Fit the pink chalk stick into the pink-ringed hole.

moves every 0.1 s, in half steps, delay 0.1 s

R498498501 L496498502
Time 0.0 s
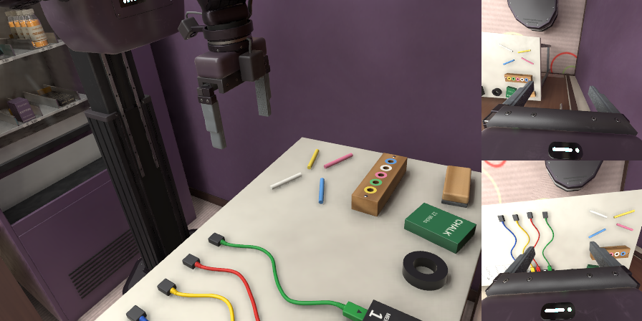C530 R493562384500600500561500579110e424482363 L569521481500600500561500579110e518442538

R506502508500498500500
R518508523499496498500e524490511
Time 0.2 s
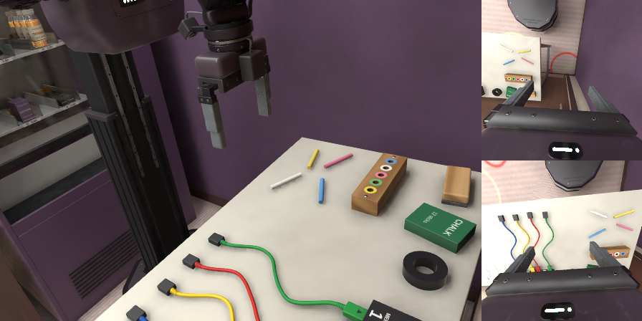C530 R494562384500600500561500579110e424482363 L569521481500600500561500579110e518442538

R532516539499490494500e535476520
R544520551500480489488e542472526
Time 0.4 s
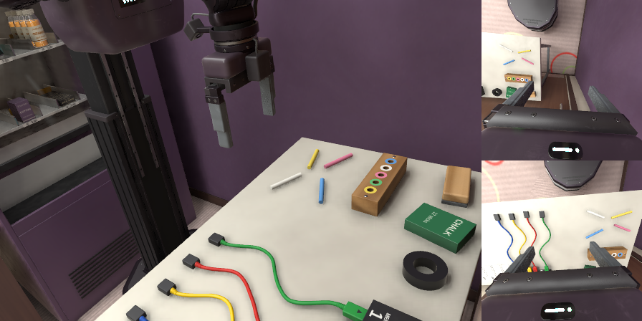C530 R497564387501600500559499581110e427481364 L569521481500600500561500579110e518442538

R550522557498474486500e543486525
R554526560499470483485e543502523
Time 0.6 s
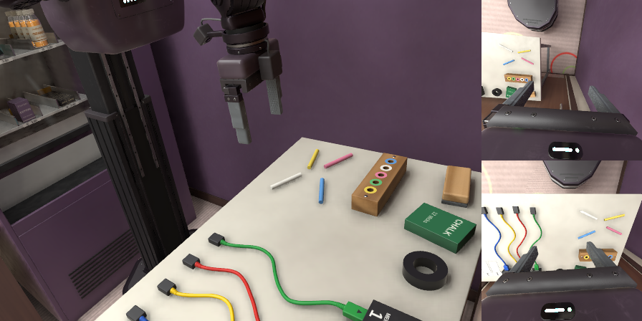C530 R502567393505600500551498586098e431477366 L569521481500600500561500579110e518442538

R554530560499468483500e542516521
R553530558499466483484
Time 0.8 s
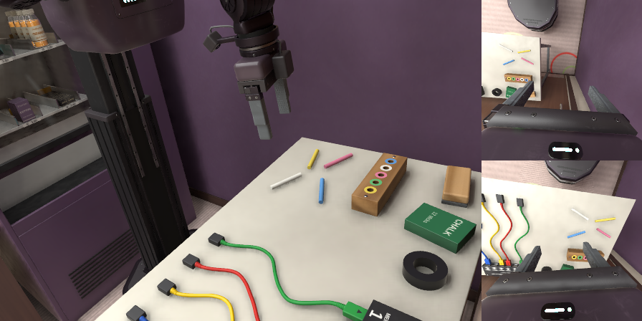C530 R509570400511599500540495591083e436477369 L569521481500600500561500579110e518442538

R553532558499466483500
R552534556499468483483
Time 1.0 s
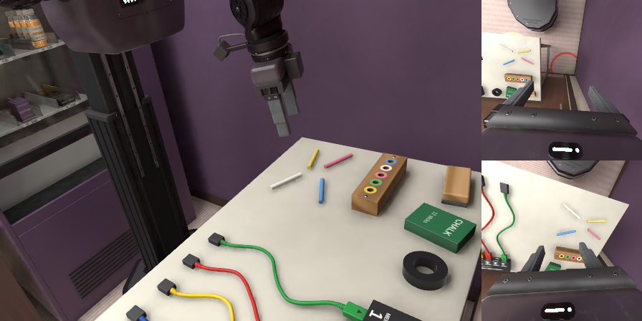C530 R515574406517598502527493596068e440480371 L569521481500600500561500579110e518442538

R550534555499468483500
R546536552499468483483e534522524
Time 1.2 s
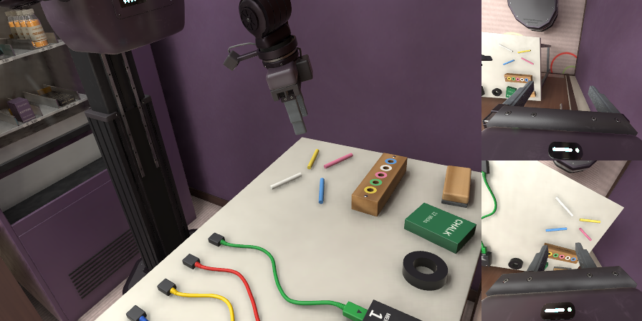C530 R521578413523597504515492599052e444482374 L569521481500600500561500579110e518442538

R543538549499468483500
R539538546499468483489
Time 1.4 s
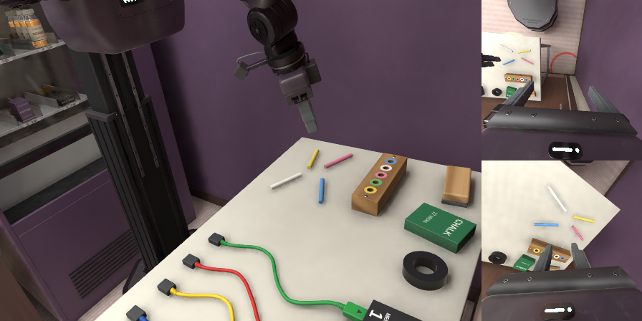C530 R527582418528596507502492600037e448485376 L569521481500600500561500579110e518442538

R535538541499468483500
R532540539499468483500
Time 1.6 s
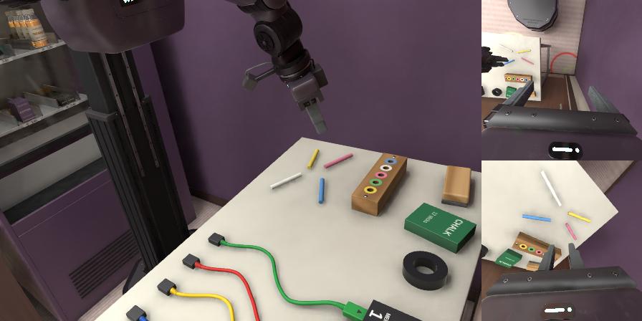C530 R531586424533594510489493599027e451488379 L569521481500600500561500579110e518442538

R528540534499468483500e519526518
R523540527499468483500
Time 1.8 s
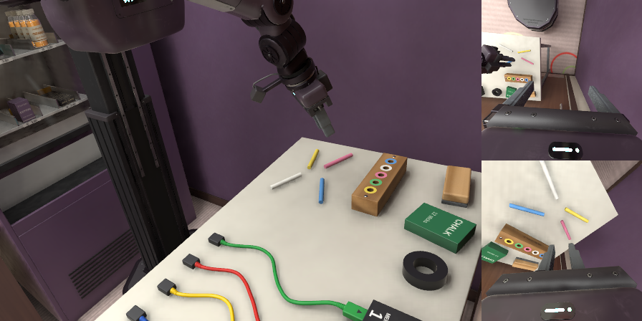C530 R535591428537592514476494597027e453492381 L569521481500600500561500579110e518442538

R518536523499470483500
R512534517498474486500
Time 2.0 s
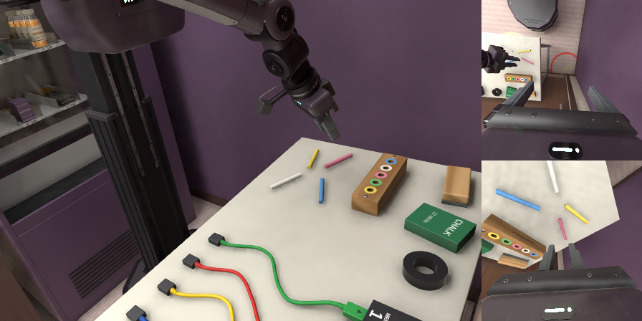C530 R538596431541589519464497593027e455494382 L569521481500600500561500579110e518442538

R506530508500482489500
R500528504499488494500
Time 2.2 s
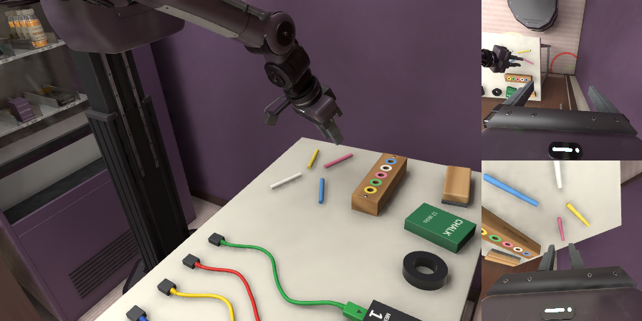C530 R539600433543588522455499590027e455497383 L569521481500600500561500579110e518442538

R500518500
R498508501
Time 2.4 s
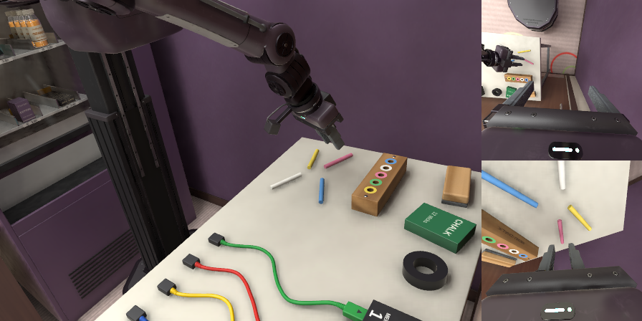C530 R540602433544587524452500588027e455499383 L569521481500600500561500579110e518442538

hold
hold
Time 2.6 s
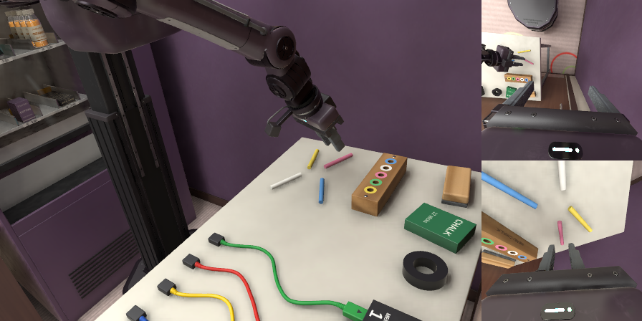C530 R540603433544587524452500588027e456500384 L569521481500600500561500579110e518442538

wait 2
R496496500
R495496498
hold
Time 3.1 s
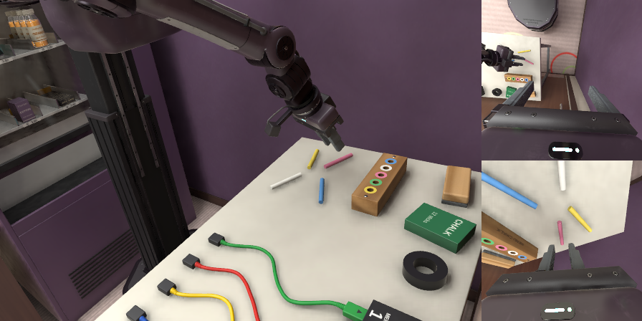C530 R540603433544587524452500588027e456500384 L569521481500600500561500579110e518442538

R496498500
hold
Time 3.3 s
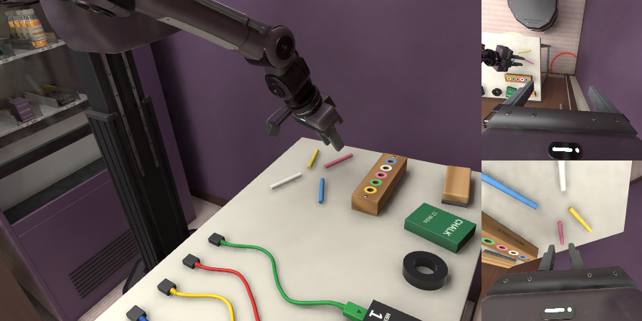C530 R539603433544587524452500588027e455500383 L569521481500600500561500579110e518442538

hold
R497504499
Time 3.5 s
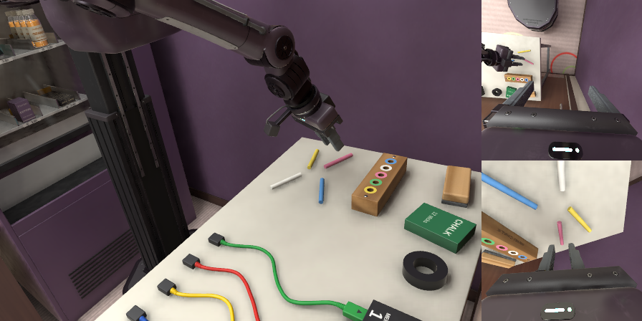C530 R539603433544587524452500588027e455500383 L569521481500600500561500579110e518442538

R497516499
R498528501
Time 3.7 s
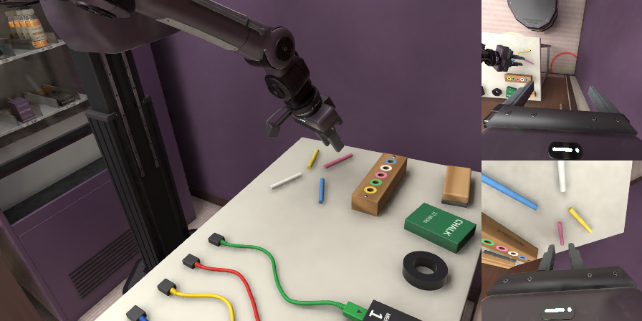C530 R539604433544587524452500588027e455500383 L569521481500600500561500579110e518442538

R498534501502498499500e511524515
R498534501
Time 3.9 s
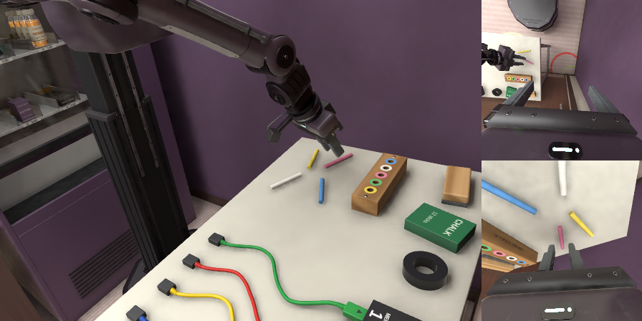C530 R539608433544587524452500588027e456503384 L569521481500600500561500579110e518442538

R497526499499500498491
R496518500
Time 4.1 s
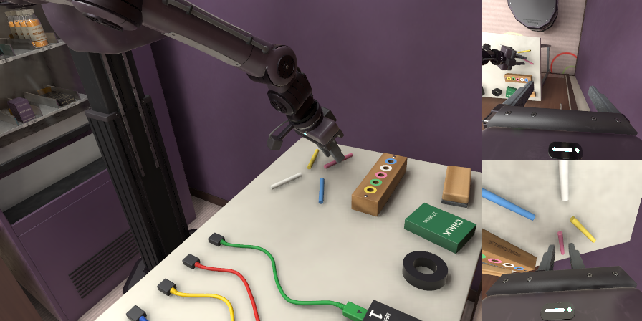C530 R540612433544587524452500588027e456505385 L569521481500600500561500579110e518442538

R496510502
hold
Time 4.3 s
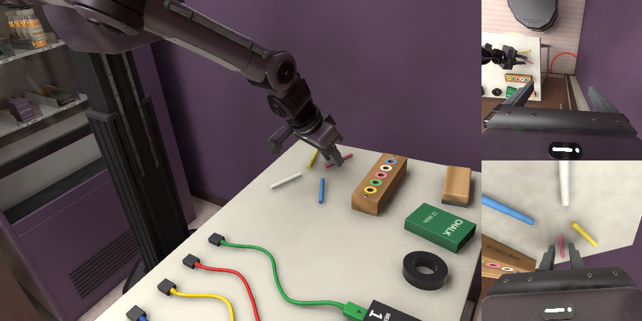C530 R539613433544587524452500588027e457506386 L569521481500600500561500579110e518442538

R497500499
R497498499500500500482
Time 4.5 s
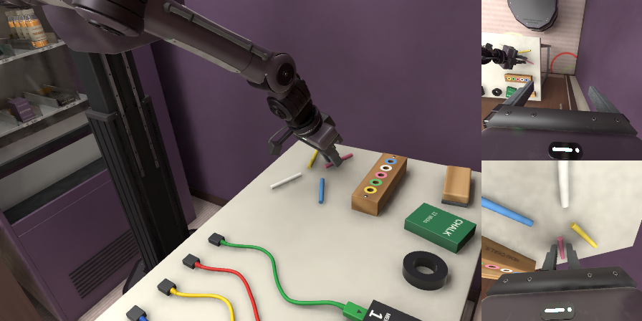C530 R539614433544586524452500588018e457507386 L569521481500600500561500579110e518442538

hold
hold
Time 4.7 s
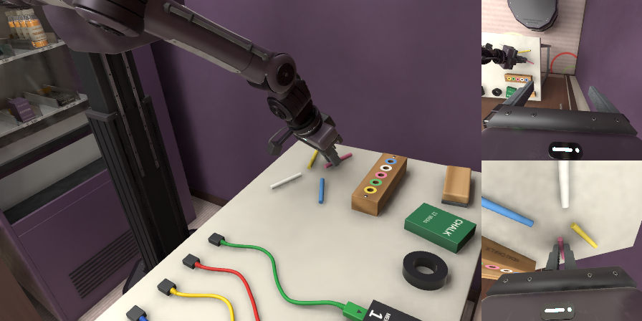C530 R539614433544587524452500588008e457507386 L569521481500600500561500579110e518442538

hold
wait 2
R497480499
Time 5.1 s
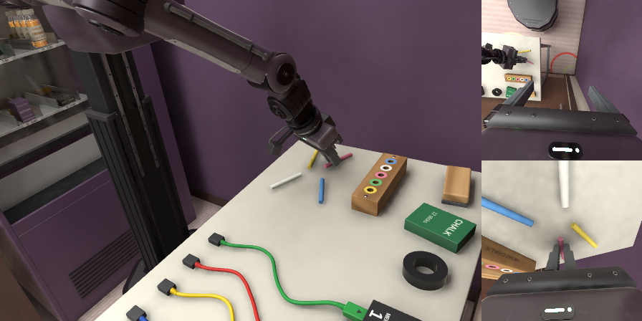C530 R539614433544587524452500588008e457507386 L569521481500600500561500579110e518442538

R499462498500498500500
R501456491492490497500
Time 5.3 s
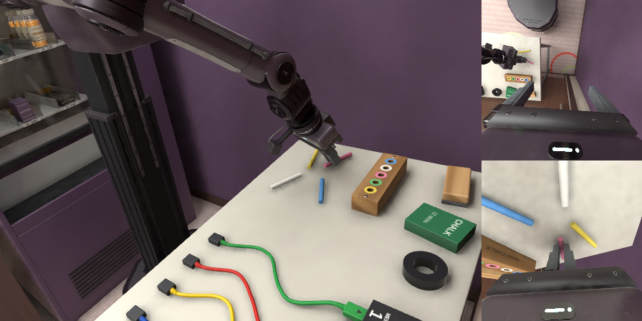C530 R539612433544586524452500588008e456506386 L569521481500600500561500579110e518442538

R501460487484482494500
R503468486479478492500e505478502
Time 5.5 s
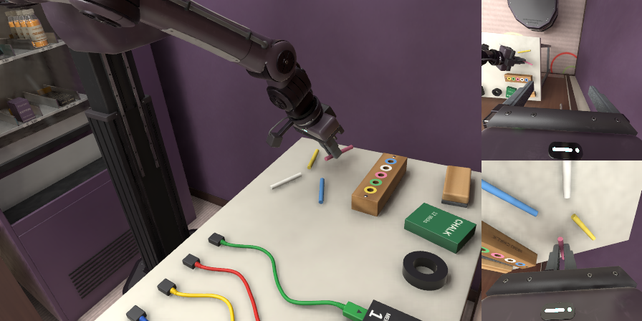C530 R540607432544587523449503586008e456502384 L569521481500600500561500579110e518442538

R504476485476476491500e503484503
R506480482475476491500
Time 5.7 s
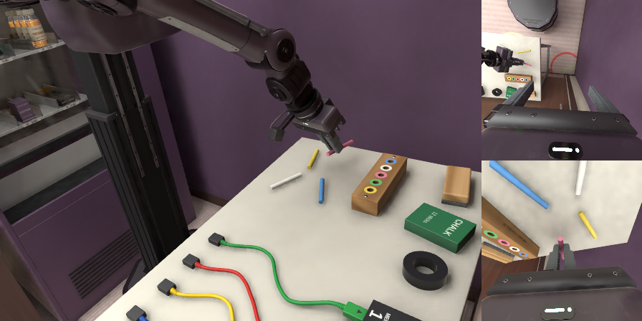C530 R540604431545587520442511581008e456499384 L569521481500600500561500579110e518442538

R506482482475474491500e504484505
R506482482476474491500e500492500
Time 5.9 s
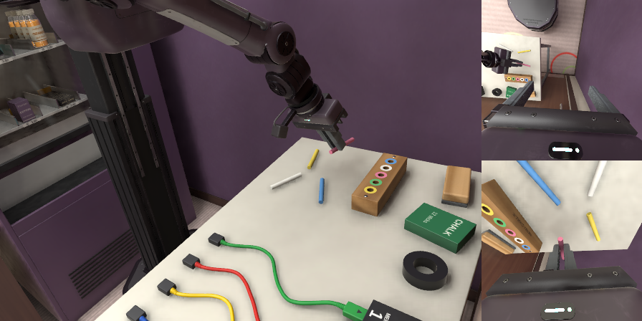C530 R541602429546587516435521573008e457497385 L569521481500600500561500579110e518442538

R507480482476476491500e502490499
R507480482476476491500e499496498
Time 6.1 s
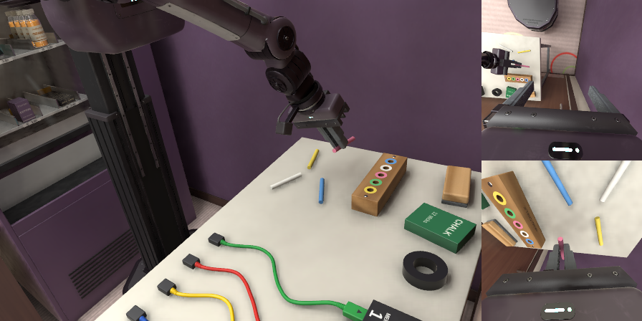C530 R542600427548587513429530564008e457495384 L569521481500600500561500579110e518442538

R507484480476474491500e499496498
R507484480475474491500e500494500 L497498499
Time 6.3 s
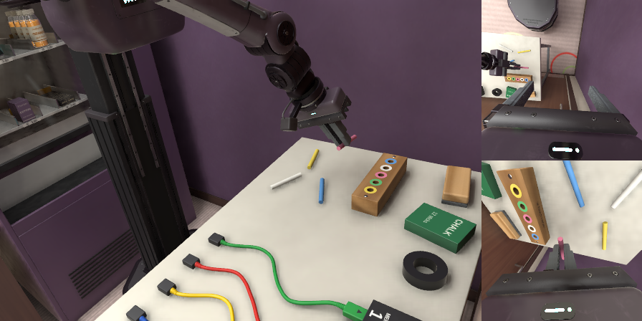C530 R543598425550586509425538554008e456494384 L569521481500600500561500579110e518442538

R508482479475474491500e498500496
R508484479476474491500
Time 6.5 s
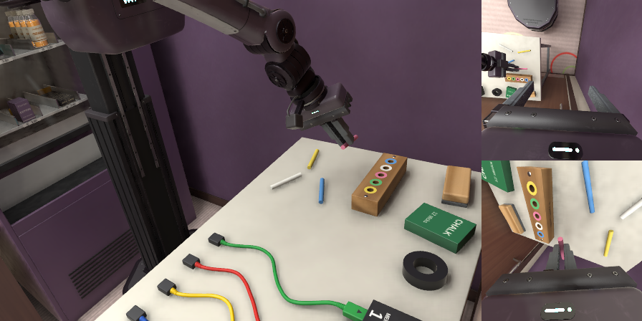C530 R545596422552585506421545542008e456493384 L569521481500600500561500579110e518442538

R508484479476474491500
R508484479476476491500e497496497
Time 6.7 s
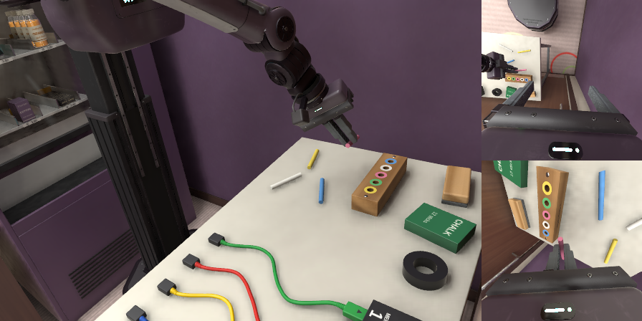C530 R546595420555584504419551529008e456493383 L569521481500600500561500579110e518442538

R507486482476476491500e493502494
R507486480476474491500e498502494
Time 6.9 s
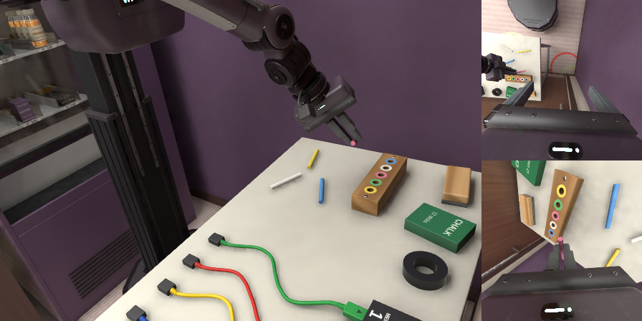C530 R547593418557582502419556516008e455492383 L569521481500600500561500579110e518442538

R508486479476474491500e492502492
R508486479476474491500e493508490
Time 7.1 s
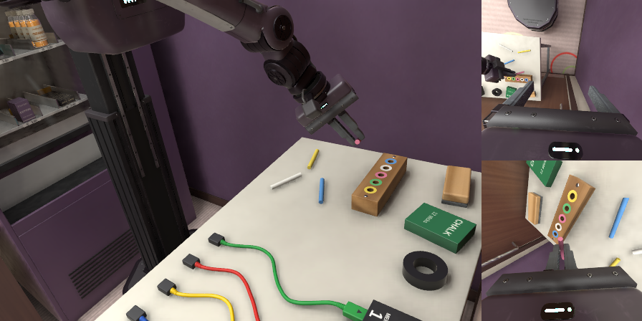C530 R548592416560580500420560502008e454491382 L569521481500600500561500579110e518442538

R507488480476476491500e493510490
R507488482476476489500e489510490
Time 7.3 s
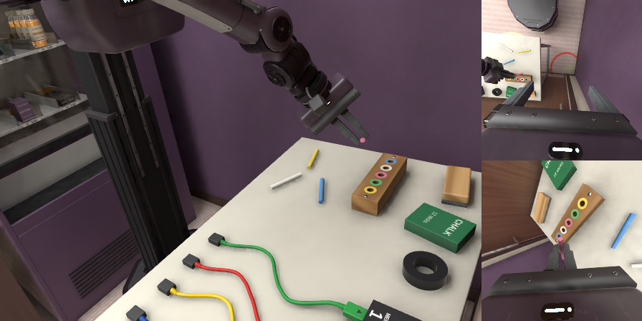C530 R549590413563578499422562488008e453491381 L569521481500600500561500579110e518442538

R508490483476474489500e489512490
R507490482476474491500e491512489
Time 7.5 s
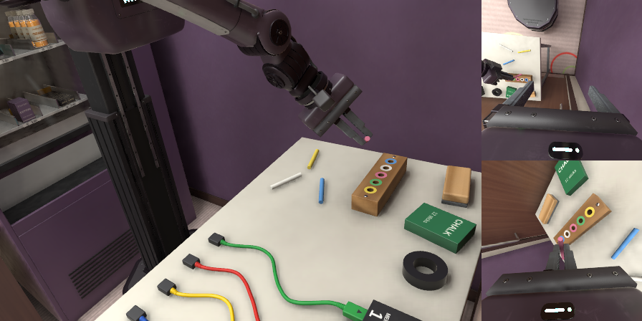C530 R551589411566575497427563475008e452492379 L569521481500600500561500579110e518442538

R506490482476474491500e491510489
R504490485476474491500e491510489
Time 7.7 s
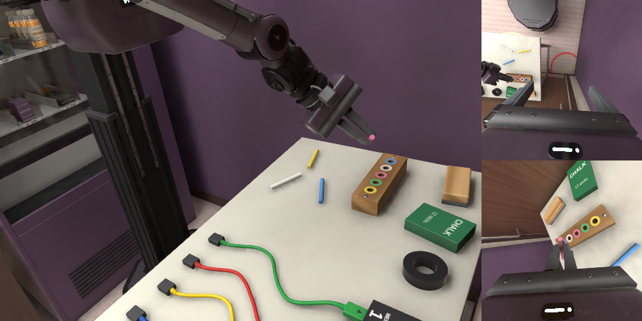C530 R552588409569573497432563462008e451493378 L569521481500600500561500579110e518442538

R505492487476474491500e489514490
R505494487476474491500e490514491
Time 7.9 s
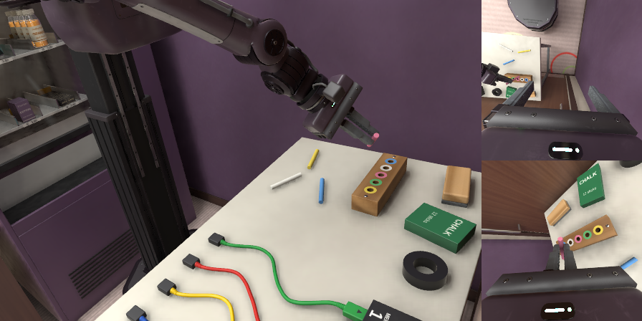C530 R553587407572570498439561450008e449494377 L569521481500600500561500579110e518442538

R505494487476476491500e489514490
R504494489476474491500e490514491
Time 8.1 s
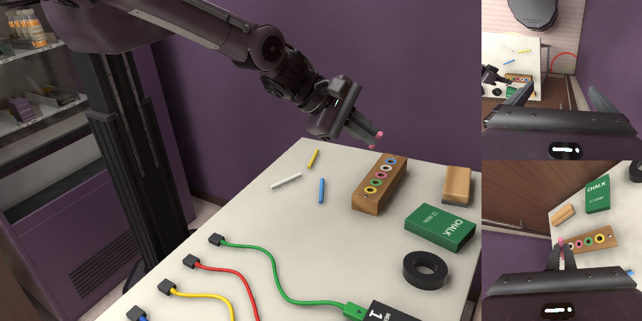C530 R554587406574567499447558438008e448495375 L569521481500600500561500579110e518442538

R502494490476474491500e487516490
R501496493476474489500e491516493
